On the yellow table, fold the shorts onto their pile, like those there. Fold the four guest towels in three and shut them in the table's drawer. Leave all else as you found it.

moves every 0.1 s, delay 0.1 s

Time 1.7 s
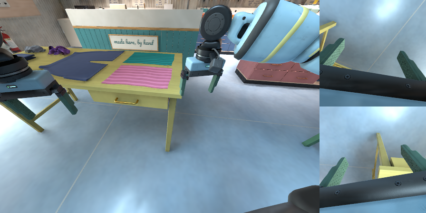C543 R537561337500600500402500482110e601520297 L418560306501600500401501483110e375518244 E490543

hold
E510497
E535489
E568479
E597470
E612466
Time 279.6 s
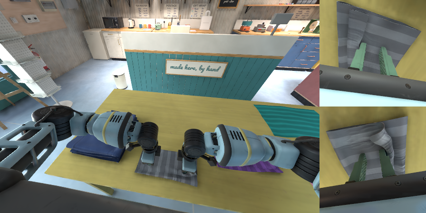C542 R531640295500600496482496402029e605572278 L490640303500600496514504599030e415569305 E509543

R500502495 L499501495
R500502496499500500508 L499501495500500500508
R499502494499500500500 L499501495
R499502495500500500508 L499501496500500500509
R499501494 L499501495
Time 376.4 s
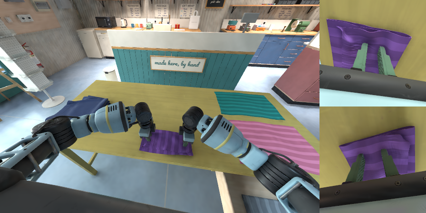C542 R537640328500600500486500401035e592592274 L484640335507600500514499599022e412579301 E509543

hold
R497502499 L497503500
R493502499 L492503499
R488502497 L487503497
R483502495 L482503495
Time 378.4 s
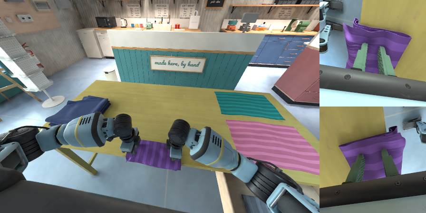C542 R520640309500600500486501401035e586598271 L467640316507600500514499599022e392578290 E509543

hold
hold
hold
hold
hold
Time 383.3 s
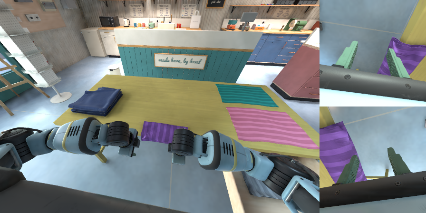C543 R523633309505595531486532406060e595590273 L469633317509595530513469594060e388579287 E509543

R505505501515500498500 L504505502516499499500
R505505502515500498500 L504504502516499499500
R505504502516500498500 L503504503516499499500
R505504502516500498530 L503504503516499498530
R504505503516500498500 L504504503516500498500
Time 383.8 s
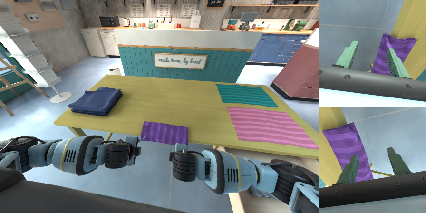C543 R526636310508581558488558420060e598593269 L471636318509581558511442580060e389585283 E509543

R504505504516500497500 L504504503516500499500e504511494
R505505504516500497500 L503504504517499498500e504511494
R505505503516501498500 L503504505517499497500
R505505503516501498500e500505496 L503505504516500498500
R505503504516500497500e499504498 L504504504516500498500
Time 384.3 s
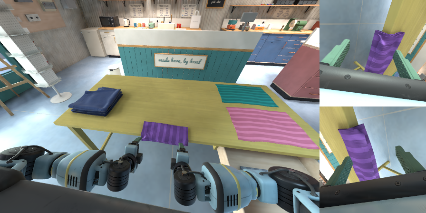C543 R528639312512560579491580441090e598597266 L473639320511559580508420559090e391592279 E509543

R505504505516500497500e498506496 L504505504516500497500
R505505504516500498500e497507495 L504505504516500497500
R505505504516500498500 L504504505516500497500
R505506504516500498500 L503505504516500498500
R504505504516500498500 L503505504516500498500
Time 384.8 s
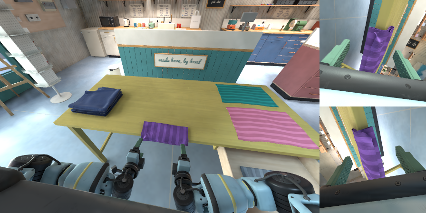C543 R531641314514532594495595468090e596600264 L475641322514532594505405532090e395599275 E509543

R504505504515500497500 L504505505516500497500
R505506505515500497500 L504506505516500497500
R505506505515500498500 L504506504515499498500e515511499
R504505503513500498500 L503505503512499498500
R503503503509500499500 L502502503509500498500
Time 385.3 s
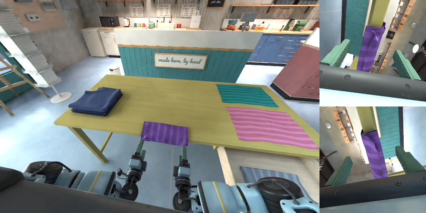C543 R533644316515503599499600497090e592605261 L477644325514503599500400503090e403606273 E509543

R501501501504500500500 L501501502
L501501500501500500500
hold
hold
R501500504500500499488 L500500504500500500488
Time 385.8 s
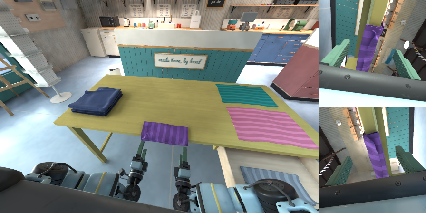C543 R534645317515497599500600503090e591605261 L477645325514496599499400497090e404607273 E509543

R502500509 L500500508
R503500514 L502500513
R503500517 L503499516
R503500519 L503499518500500501500
R503500519 L502500517
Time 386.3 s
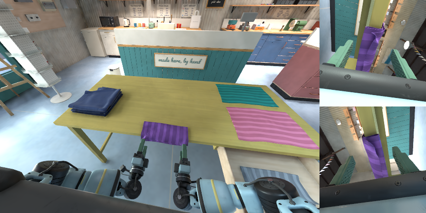C543 R535645323515497599501600503078e591604263 L478644331514496599499400496078e405606275 E509543

R503499519 L503500518
R503499519 L503499519e505495510
R503498518 L503498518
R502497516500500500500 L503497516
R501494511 L502494511
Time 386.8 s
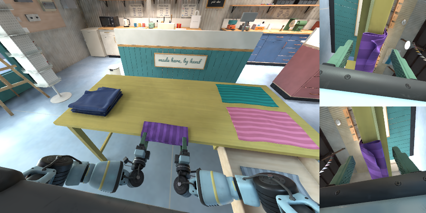C543 R537644334515496599501600503078e590602265 L480643342514496599500400496078e408604279 E509543

R501492505 L501492505
R501494501
hold
hold
hold
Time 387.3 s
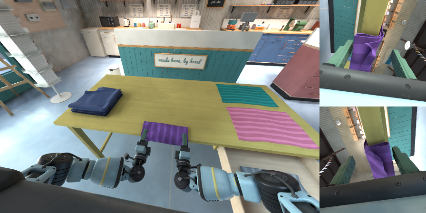C543 R537641336515497599501600503078e591601266 L480641344514497599500400496078e407603280 E509543

hold
R499499500 L499499500
R499498499 L499497499
R499497498 L499496498
R499497496 L500497496499501500500
R499497495 L500497495
R499497495e500498501 L499497495
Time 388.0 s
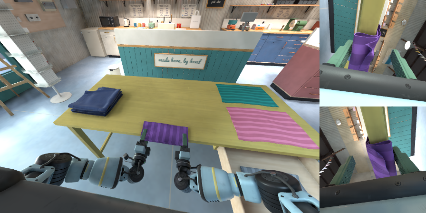C543 R537640334515497599501600503078e592601266 L480640342515497599500400497078e406602280 E509543

R499497495e500497502 L499498495
R499497495500500500468 L499498495500500500468
R499498495500500500500 L499498495
R499497496 L499496496
R500498496 L499497496
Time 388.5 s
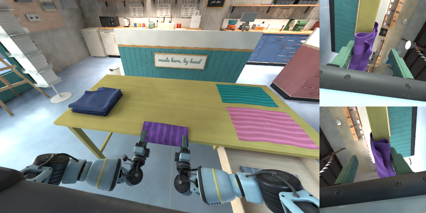C543 R536639332515496599501600503049e592600266 L479639340515498599500400498056e404602279 E509543

R500499498
hold
R500500500500500500480 L500500500501500500480
hold
R500500500
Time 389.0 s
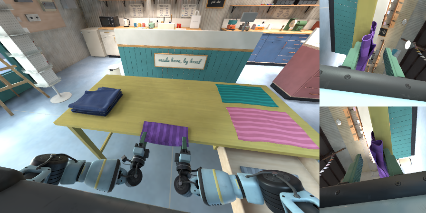C543 R536638331515497599501600503029e593600266 L479638339515497599500400497038e404602279 E509543

hold
hold
hold
R500500499 L501501501499499499494
R500499497499500500490 L501502501498499499486
R500500497498500501500 L501502500
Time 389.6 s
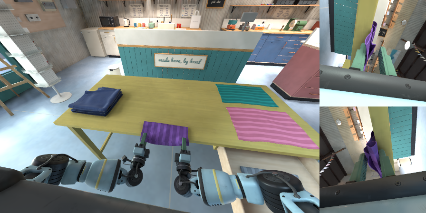C543 R536638330515497599501600503026e593600266 L479639339514498599499400498012e405603279 E509543

R500501498498500501474 L500502500499500501494
R500503498 L500502500498500501494
R500503499499500500500 L500502501
R500503500
R500502500 L500501500
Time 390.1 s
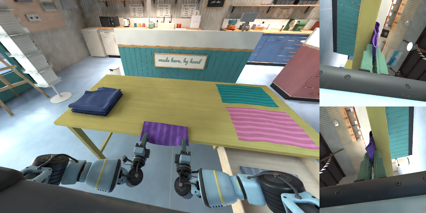C543 R536639330515500599500600500003e593600265 L479640339514500599500400500004e405603279 E509543

hold
L500501500
hold
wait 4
R500497501497500500500 L500497500497500500500
R500494501494500501500 L500493500494500501500
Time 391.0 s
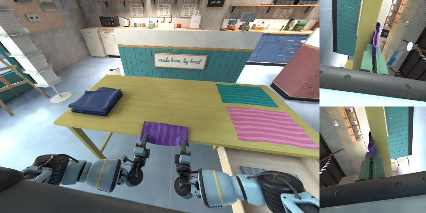C543 R536640330515500599500600500003e594600265 L479640339514501599500400501004e404602279 E509543

R501489502491500501500 L500488501491500501500
R500486503489500502500 L500485502489500502500e490486509
R500485504488500502500 L500483503488500502500e490484510
R501485504487500502500 L500485502488500502500e491485508
R501484504487500502500 L500484502488500502500
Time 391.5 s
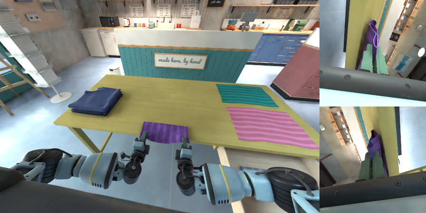C543 R536633331514520597497598480003e600594268 L479632340514520597502402520004e399595283 E509543

R500484504488499502500 L500484503488500502500
R501484505488500501500e508483509 L500484505488500502500
R501484507487500501500e506481510 L501483507487501502500
R501484507487500502500e505483508 L501484508487501502500
R501483507488500502500e505483507 L501484507488500502500
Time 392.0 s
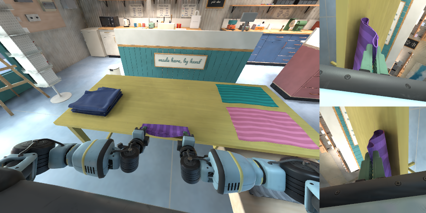C543 R537624334513543589494590458003e604585272 L480623343513543589506410542004e397587288 E509543

R501483504487500502500e504484508 L501484504488500502500
R501483502487500502500e503484508 L501483502487500502500
R500484499487500502500 L500484500487500502500
R500483499488500502500 L500483499487500502500
R500483497487500502500 L499484497487500502500
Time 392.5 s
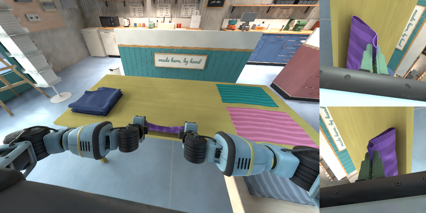C543 R537614335511563577491577437003e606576276 L480614344511563577509423563004e397578294 E509543

R499484495488500501500 L499484495488500502500
R499486496490500501500 L499487495490500502500
R499491496493500501500 L499491496493500502500
R500495498496500501500 L500495498496500501500
hold
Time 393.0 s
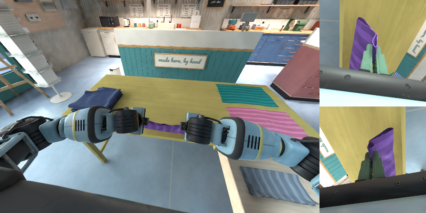C543 R536607333509576564489565424003e605571278 L480607342509576564511435576004e399573297 E509543

hold
hold
hold
hold
hold
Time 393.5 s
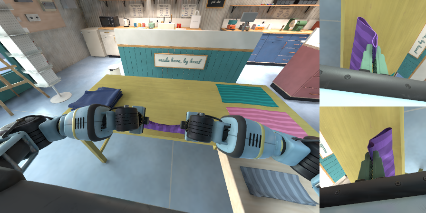C543 R536607333509577564489564424003e605571278 L480607342509577563511436576004e399573297 E509543

hold
hold
hold
hold
hold
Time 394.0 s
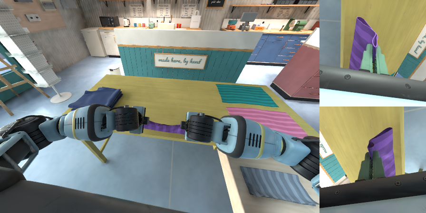C543 R537607333509577564489564424003e605571278 L480607342509577563511436576004e399573297 E509543

hold
hold
hold
hold
hold
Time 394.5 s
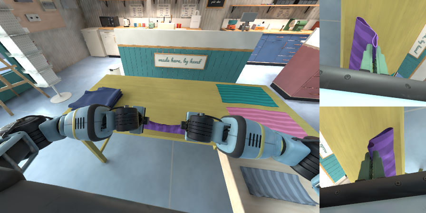C543 R537607333509577564489564424003e605571278 L480607342509577563511436576004e399573297 E509543

B499497500
B495492500
B492486500
B488480499
L501499499 B485475499
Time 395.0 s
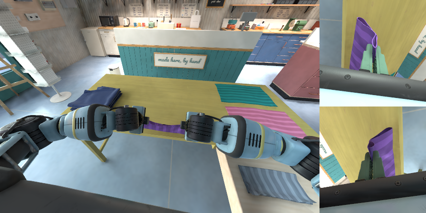C543 R537607333509577564489564424003e607571277 L480607342510577563511436576004e400573296 E509543

B483472499
B481469500
B480467500
B480465499
B479465499
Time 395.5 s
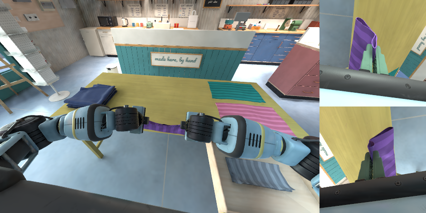C543 R537607333509577564489564424003e607571276 L480607342509577563511436576004e401573296 E509543

B479465499
B480468499
B482470499
B484473500
B487478500
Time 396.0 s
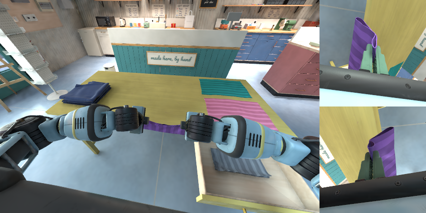C542 R536607333509577564489564424003e607571277 L479607342509577563511436576004e400573296 E509543

B490483499
B493488499
B496493500
hold
B500497500
